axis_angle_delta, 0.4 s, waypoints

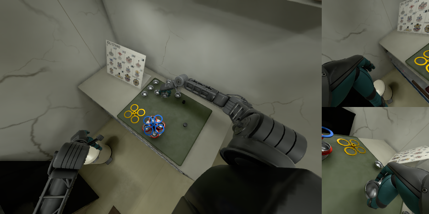R 499 -448 920, 1 1 -100, 90 44 2, 31, tips 15 14 124, 15 78 125, 7 43 69, -10 40 61. L 527 102 1107, 0 0 -100, -100 0 0, 96, tips 15 12 123, 21 -106 124, 4 -106 125, -13 -107 122. Base. Camera 201 -48 1673, 29 -35 -89, -76 -65 0

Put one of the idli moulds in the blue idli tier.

right position: -2.1 4.2 2.7; rotation: 0.82 0.33 0.47 0.1; gripper: 1.6; thumb: 0.1 1.7 -0.2; index: 0.1 -1.6 -0.3; middle: 0.0 0.0 -0.4; ring: 0.0 0.1 -0.4
left position: 0.0 0.0 0.0
base: 0.0 0.0 0.0
